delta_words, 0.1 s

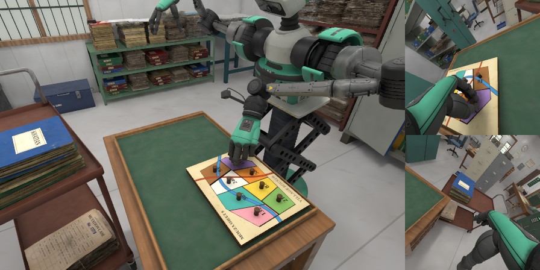R -148 155 1017, 0 100 0, -88 0 -47, 96, tips 15 -12 123, 21 106 124, 4 106 125, -13 107 122, -28 104 102. L 104 453 531, -2 100 -3, 46 4 89, 4, tips 15 -38 125, 24 -53 125, 6 -60 126, -10 -41 62, -21 -40 56. Base. Camera 489, -1 56 83, 100 1 0

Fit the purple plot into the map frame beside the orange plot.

R right 0 L down 2 tipaway 0 open 1t500501500i500500500m500499500r500500500l500500500 B500500500
